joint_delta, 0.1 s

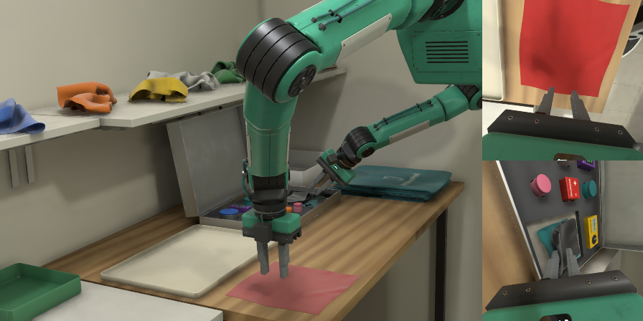R joints 7 46 -47 99 -2 -42 -27, 535 -304 54, 69 3 -73, 73 1 69, 16. L joints 45 71 -100 115 50 -49 -33, 331 365 70, 0 -7 -100, -100 3 0, 34. Torso joints 843. Base. Camera -279 1518 585, 50 -84 -21, -87 -50 -4

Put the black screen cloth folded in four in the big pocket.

R488515505530499486506500 B500500500
